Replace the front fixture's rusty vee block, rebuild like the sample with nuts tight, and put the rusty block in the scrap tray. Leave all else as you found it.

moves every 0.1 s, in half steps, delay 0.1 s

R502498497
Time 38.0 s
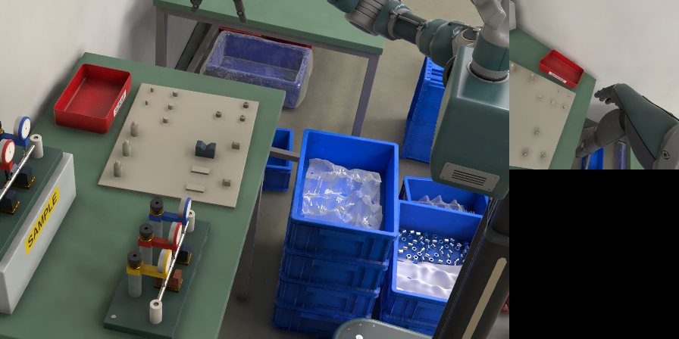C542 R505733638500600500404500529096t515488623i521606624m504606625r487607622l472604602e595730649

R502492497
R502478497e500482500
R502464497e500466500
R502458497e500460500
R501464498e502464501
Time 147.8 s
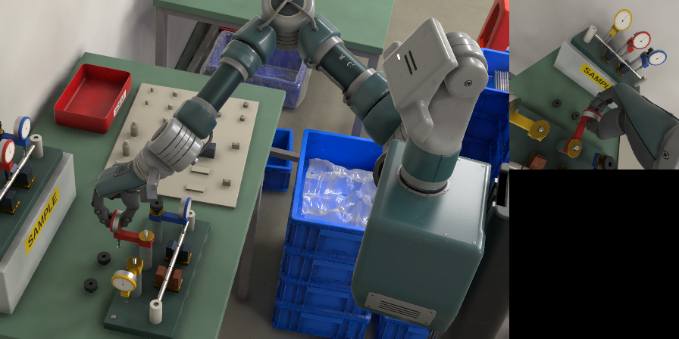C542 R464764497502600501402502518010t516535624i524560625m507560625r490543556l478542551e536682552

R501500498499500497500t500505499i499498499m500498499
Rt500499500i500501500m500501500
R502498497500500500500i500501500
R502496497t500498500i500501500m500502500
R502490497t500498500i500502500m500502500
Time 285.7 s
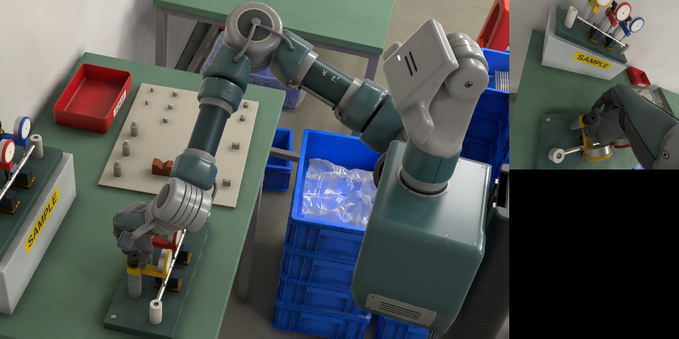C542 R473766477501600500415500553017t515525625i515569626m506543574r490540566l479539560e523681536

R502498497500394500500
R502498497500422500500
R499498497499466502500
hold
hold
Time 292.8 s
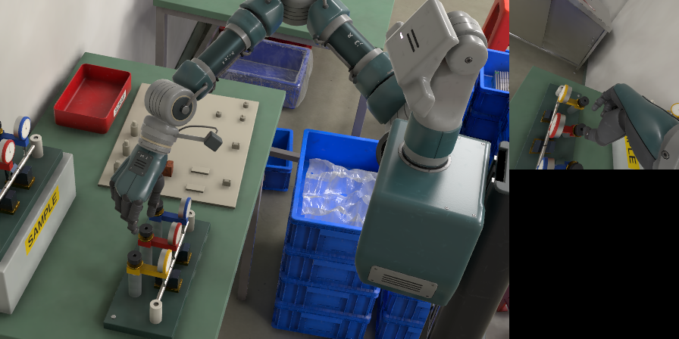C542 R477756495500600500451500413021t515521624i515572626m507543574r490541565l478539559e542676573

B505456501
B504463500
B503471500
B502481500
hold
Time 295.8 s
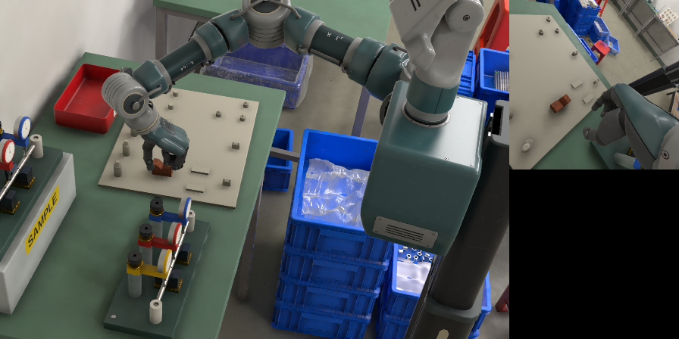C542 R481776551486599501590512541021t515521624i515572626m507543574r490541565l478539559e529697578

R500524542517406503500
R501524540518408504500
R500522538517414503500e522476525
R501516529515430502500
R502510520511450502500e520496524
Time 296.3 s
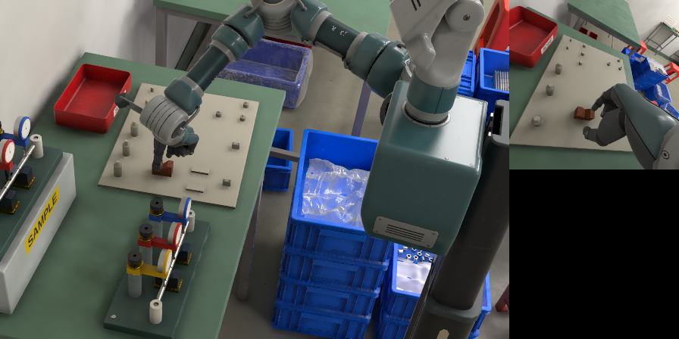C542 R480782563482598502529503596021t515521624i515572626m507543574r490541565l478539559e535692584

R502506508506474501500e513510517
R501502503502492501500
hold
hold
hold
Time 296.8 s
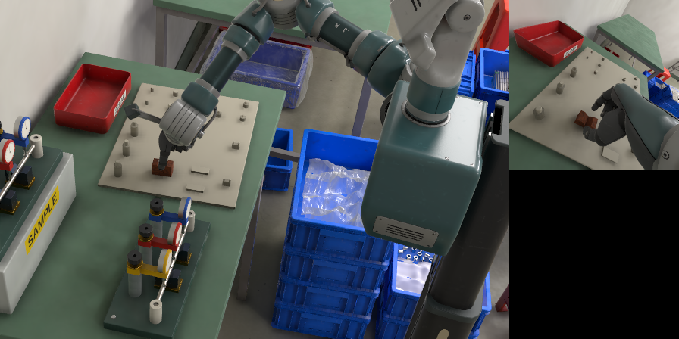C542 R480783565480598502512500599021t515521624i515572626m507543574r490541565l478539559e536693587

hold
R501514498t500505500i500494500
R501528498
R499532497t500505500i500494500
R497528498t500505500i500494500
R498516499t500505500i500494500
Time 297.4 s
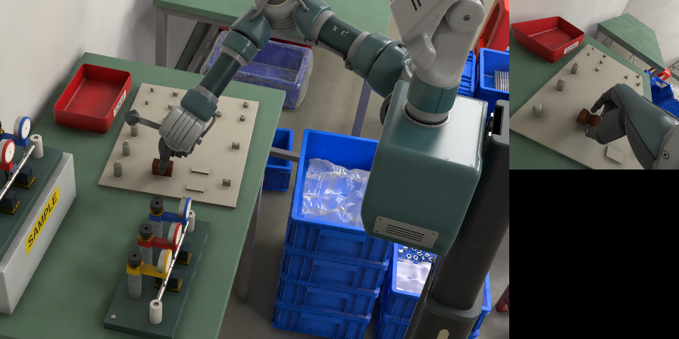C542 R480789565480598502512500599013t515527624i515565626m507543574r490541565l478539559e535697586

R501504498502500501500t500505500
Rt500501500
Rt501507498i502491497m500500499l500500499
Rt501513496i503484495m500500497r500500497l501500497
Rt502517494i503481493
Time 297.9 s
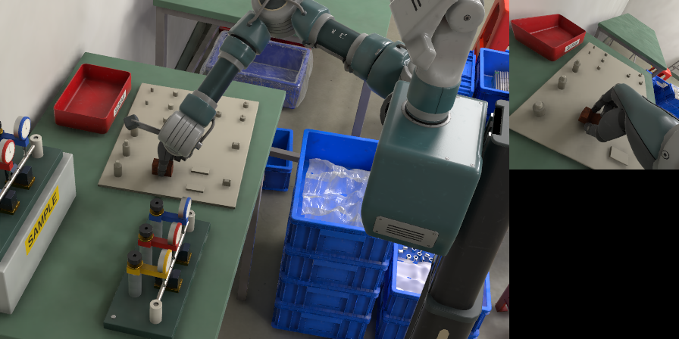C542 R480790565480598503512499599008t515529625i516562626m507544573r490541565l478539559e535697585

Rm500500497r500500497l501501497
Rt502518494m500500497r500500497l501501497
Rm500500497
R501494498m500500497r500500497l500500498
R501470498500496500500
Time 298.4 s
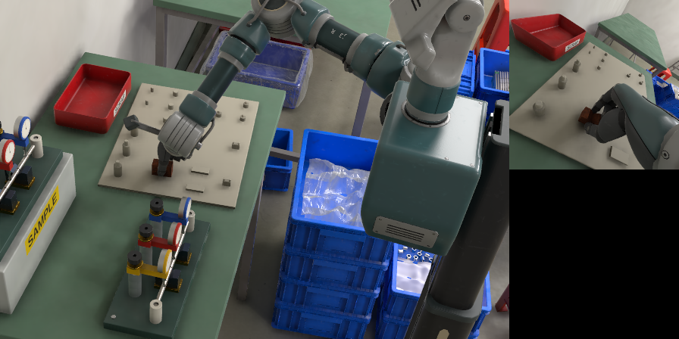C542 R480790565480598503512499599008t515530624i515561626m507544568r490541560l479540554e535697585

R496442502500492500500m500500497r500501497l500500498
R474432524501480498500
R449438549499466497500m500500497l500501499e534478532
R430460572499462497500r499501499l500501499e533500534
R422484586500464500500
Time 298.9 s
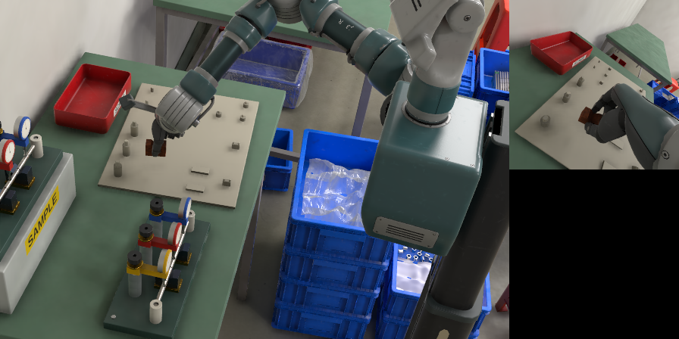C542 R472777572482598499494500600008t515530624i515561626m507544564r490542557l479540552e542690592

R415494589500466500500m500501499r499501499l500501499
R414498588502466501500
R415502586501466503500
R417506586501464503500
R424522578501462503500
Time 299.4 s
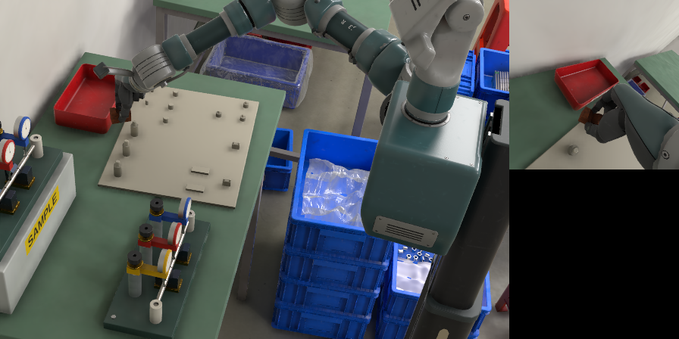C542 R449777597484598493462501593008t515530624i515561626m507545563r489542556l478542551e542697593

R432540569501462503500
R455552547500468504500
R481556524500476504500
R497538505
R502514497501496503500
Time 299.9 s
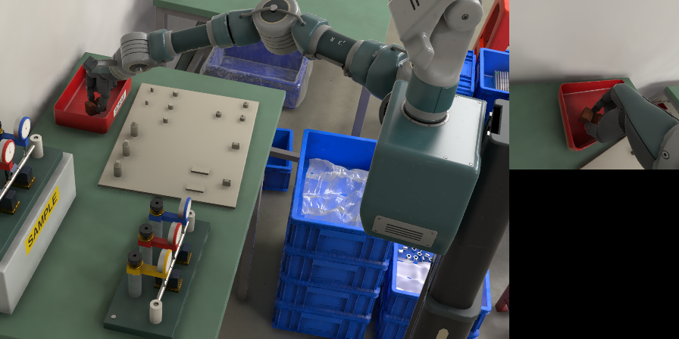C542 R436789610485598487437501578008t515530624i515561626m507545563r489542556l478542551e537711588

hold
hold
hold
hold
hold
R504496493
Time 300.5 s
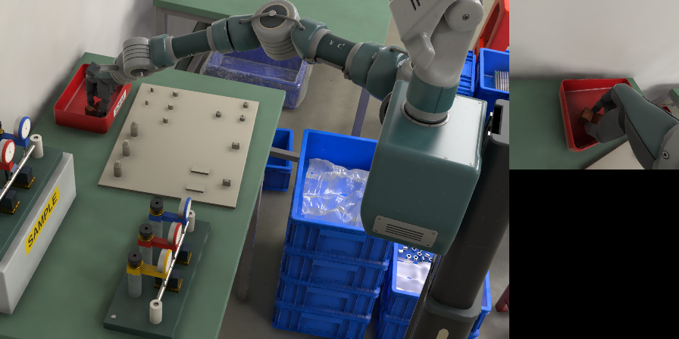C542 R436789610484598487437500578008t515530624i515561626m507545563r489542556l478542551e537712588

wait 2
R502496497
hold
R502498497
R504502498
R504506498
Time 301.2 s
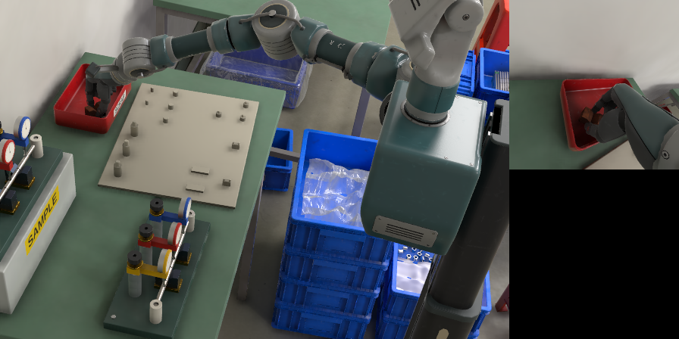C542 R436790610484598487437500578008t515530624i515561626m507545563r489542556l478542551e537712588

R503508495
R503510495
R503510495
R504496498
hold
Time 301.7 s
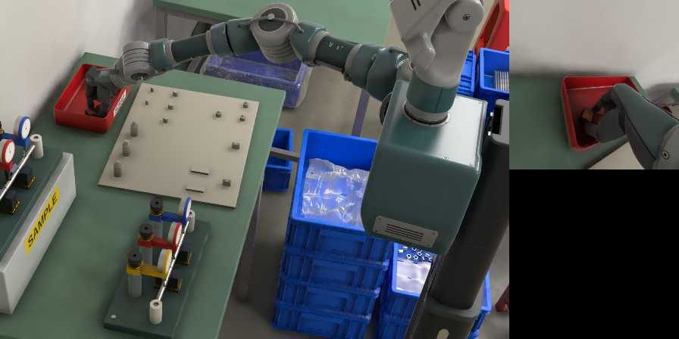C542 R436792610484598487437500578008t515530624i515561625m507545563r489542556l478542551e537713587

hold
hold
hold
hold
R502498497t502517495i503483494
Rt501508498i501492498
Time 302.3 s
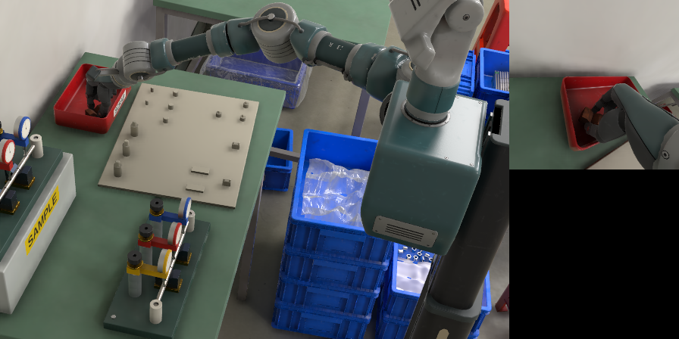C542 R436792610484598487437500578008t515530624i515561625m507545563r489542556l478542551e537713587

R503498495498500499500t500499500i500501500
hold
Rt500499500i500501500
R502496497502500501500t500499500i500502500
R502490497t500497500i499503500
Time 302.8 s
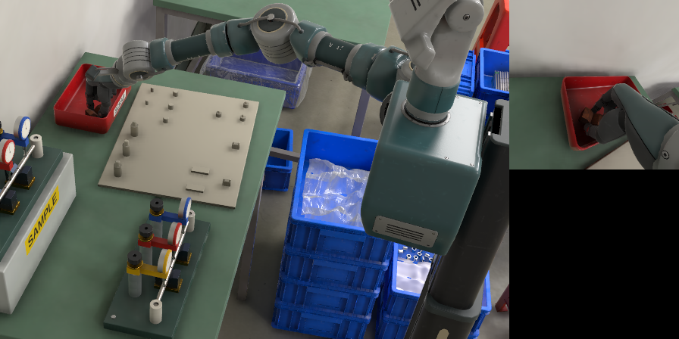C542 R436792610485598487437501578012t515527624i515563626m507545563r489542556l478542551e537713587

R504472498t500491500i499510500m500501503r500499504l500499501
R504452498t500488500i500513500m499500505l501498505
R506432494t500493500m500497506r501497504l500499504
R508416491t500497500m500498507r500499505l500499503
R519408484r500500505l500500502
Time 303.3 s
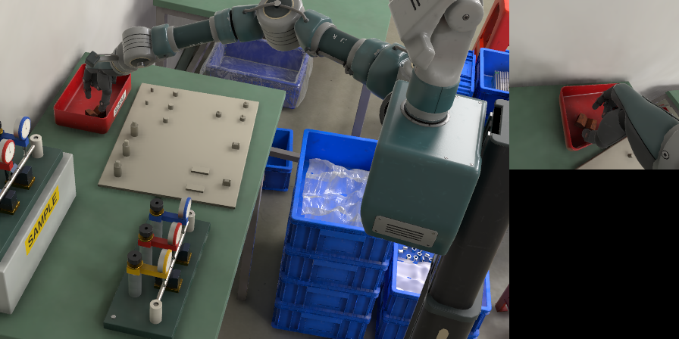C542 R436778609484598487437500578028t515517624i515577626m507543570r490540562l478540555e540704591

R532412475m499501504
R549420462r500500502l501500502
R561428453
R566434449l500500502
R563440450l500500502
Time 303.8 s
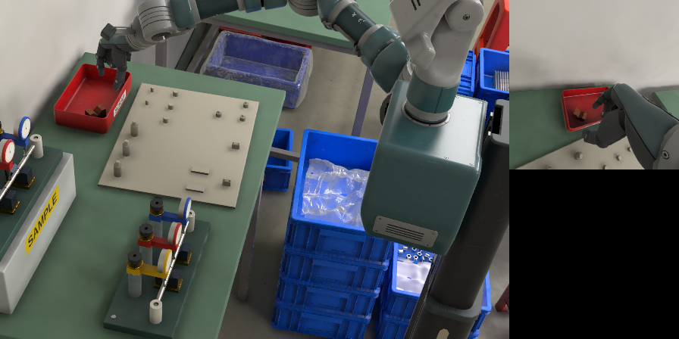C542 R449756600484598488437499578029t515516624i515578626m506544574r490540566l479539558e554688601

R554452458e537466516
R538466469
R520484482
hold
hold
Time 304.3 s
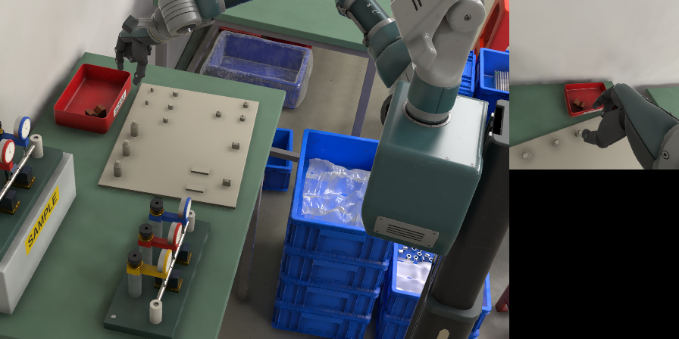C542 R458749593484598488437500578029t515516624i515578626m506544574r490540566l478539559e560683604

hold
hold
hold
hold
hold
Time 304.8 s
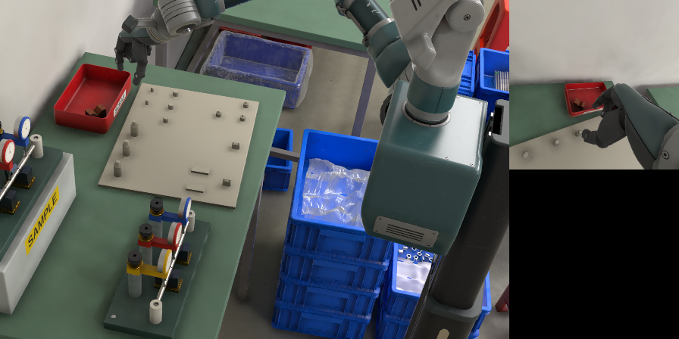C542 R458749593485598487437500578029t515516624i515578626m506544574r490540566l478539559e560683604

hold
hold
hold
hold
hold
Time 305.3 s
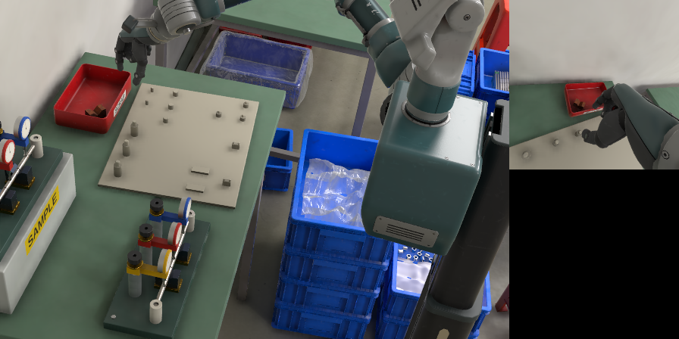C542 R458749593485598487437500578029t515516624i515578626m506544574r490540566l478539559e560683604

done
